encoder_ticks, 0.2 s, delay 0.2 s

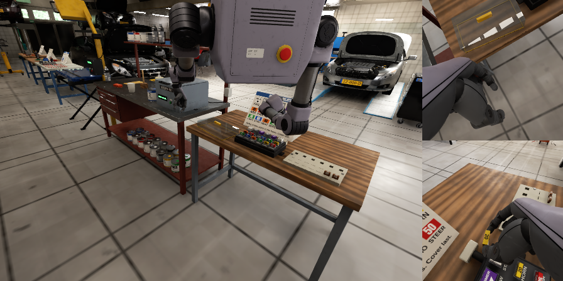R joints -2 2 92 -35 -91 146, 402 -415 148, 49 -22 -84, -67 -72 -20, 12, tips 15 29 124, 22 67 126, 5 45 63, -12 43 55, -28 40 50. L joints 55 -1 32 6 -90 -46, 597 258 217, -46 34 -82, -51 65 56, 24, tips 15 -20 124, 23 -73 125, 5 -44 74, -11 -40 66, -27 -38 59. Torso joints 664. Base. Camera -667 252 631, 88 -15 -46, -15 -99 4
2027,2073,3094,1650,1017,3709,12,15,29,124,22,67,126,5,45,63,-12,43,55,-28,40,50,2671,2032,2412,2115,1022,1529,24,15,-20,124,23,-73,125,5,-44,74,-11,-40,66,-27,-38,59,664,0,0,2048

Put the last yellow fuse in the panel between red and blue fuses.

2029,2071,3092,1648,1018,3708,0,18,40,121,21,55,123,5,45,62,-12,43,56,-28,40,50,2675,2033,2405,2115,1025,1528,24,14,-19,124,23,-73,125,5,-44,75,-11,-40,67,-27,-38,59,664,27,44,2015
